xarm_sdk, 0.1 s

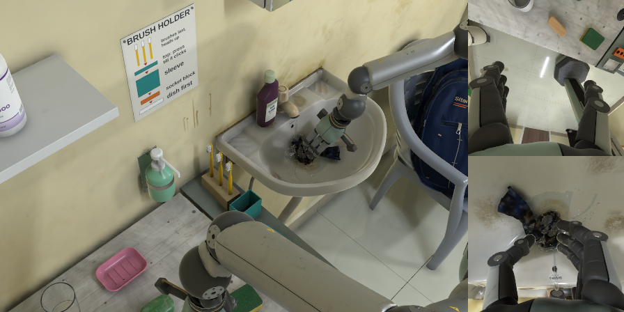R 586 -344 47, 34 -8 -94, 23 97 0, 36, tips 0 -28 145, 23 26 146, 0 26 147, -23 26 146. L 460 446 338, 0 0 -100, 0 -100 0, 126, tips 0 76 145, 23 -74 147, 0 -74 147, -23 -74 147. Base. Camera 233 755 1259, 34 -57 -75, -85 -53 1
right.set_servo_cartesian([586.1, -343.6, 46.7, -179.9, 20.4, 166.8])
right.set_gripper_position(243)
right.move_thumb(0.0, -27.6, 144.7)
right.move_index(23.0, 26.0, 146.3)
right.move_middle(0.0, 26.2, 146.5)
right.move_ring(-23.0, 26.1, 146.4)
left.set_servo_cartesian([459.8, 446.1, 338.4, 179.9, 0.1, 0.0])
left.set_gripper_position(850)
left.move_thumb(0.0, 75.7, 144.9)
left.move_index(23.0, -74.1, 146.5)
left.move_middle(0.0, -74.1, 146.5)
left.move_ring(-23.0, -74.1, 146.5)
base.move(0.0, 0.0, 0.0)

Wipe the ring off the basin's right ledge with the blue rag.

right.move_thumb(0.0, -27.5, 144.7)
right.move_index(23.0, 25.5, 146.2)
right.move_middle(0.0, 26.3, 146.5)
right.move_ring(-23.0, 25.6, 146.3)
left.set_servo_cartesian([460.0, 446.2, 338.3, 180.0, 0.1, 0.0])
